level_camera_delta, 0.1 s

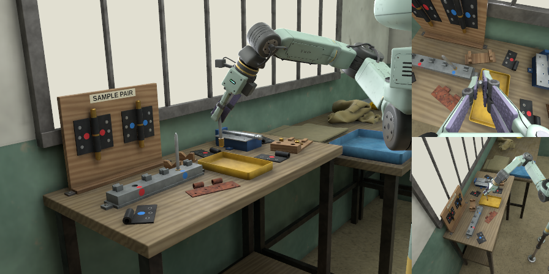R 26 216 1131, -49 82 28, 48 -1 88, 8. Base. Camera 390, -1 24 97, 100 4 0

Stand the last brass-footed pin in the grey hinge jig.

R454501466500491501492
